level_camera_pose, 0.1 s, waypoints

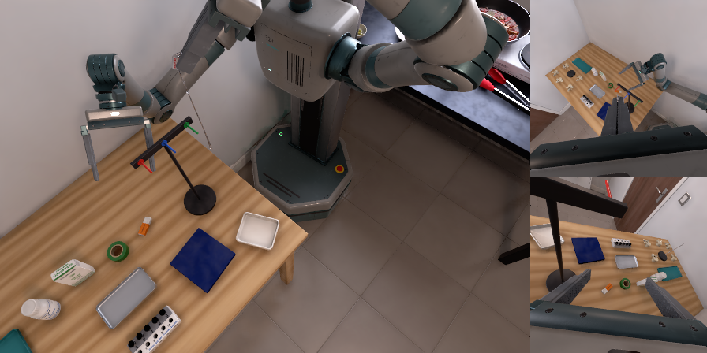R -422 717 399, 2 68 -73, -85 -37 -37, 128. L -145 344 381, -63 77 -5, -8 0 100, 0. Camera 979, -6 89 46, 100 7 0
R394679350502568427415463463128 L464586345437577495492500600000

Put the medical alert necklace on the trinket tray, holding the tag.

R394679350502568426415463464128
